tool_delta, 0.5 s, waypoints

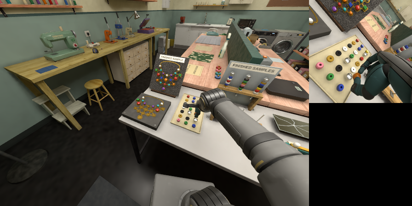R 220 410 363, 0 100 0, 37 0 93, 5, tips 14 26 91, 16 49 92, 6 37 54. Base. Head 8 42. Camera 528, 0 68 74, 100 0 0

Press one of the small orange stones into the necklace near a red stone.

R500500500500500501495t501509496i501491495m500500500 B506595578
